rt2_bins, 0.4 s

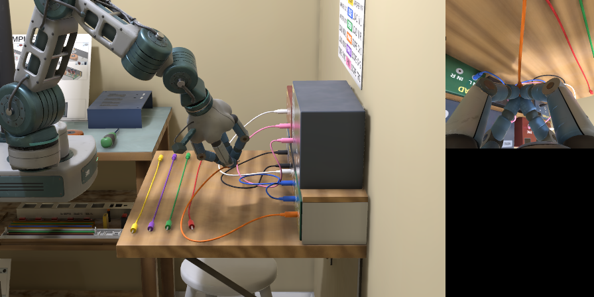R 522 -145 120, 36 44 -82, -16 90 41, 4, tips 0 -14 155, 13 0 155, 0 9 153, -8 0 153. Base. Camera 567 -1697 604, -4 96 -29, 100 3 -2

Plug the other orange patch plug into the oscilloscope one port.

0 144 113 138 123 130 71 255 128 129 127 126 128 126 128 126 125 130 128 125 128 128 128
